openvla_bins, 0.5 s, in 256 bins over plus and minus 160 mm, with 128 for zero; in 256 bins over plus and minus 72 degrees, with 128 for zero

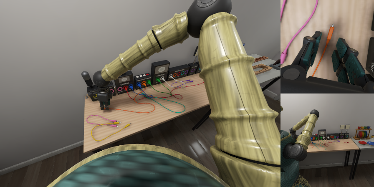R -243 83 654, -17 69 70, -5 -71 70, 35. Base. Head 5 46. Camera 1415, 0 -70 -72

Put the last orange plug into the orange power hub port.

125 140 141 128 128 128 32 128 128 128 128 128
